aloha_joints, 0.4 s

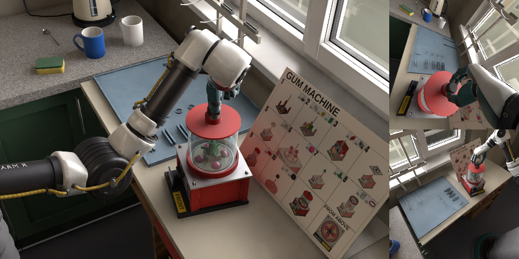R joints 63 11 70 37 -105 -35, 635 -236 279, -1 3 -100, 70 71 1, 24, tips 15 27 124, 24 66 125, 7 65 125, -10 40 64, -21 39 58. Torso joints 439. Base. Camera 17 -832 969, 51 55 -66, 73 -68 0
[1.105, 0.186, 1.215, 0.638, -1.839, -0.608, 0.25, 0.015, 0.027, 0.124, 0.024, 0.066, 0.125, 0.007, 0.065, 0.125, -0.010, 0.040, 0.064, -0.021, 0.039, 0.058, 0.439, 0.000, 0.000, 0.000]

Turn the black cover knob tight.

[1.002, 0.082, 1.405, 0.241, -1.779, -0.162, 0.08, 0.016, 0.042, 0.120, 0.023, 0.059, 0.123, 0.005, 0.058, 0.122, -0.010, 0.040, 0.060, -0.020, 0.040, 0.054, 0.439, 0.000, 0.000, 0.000]
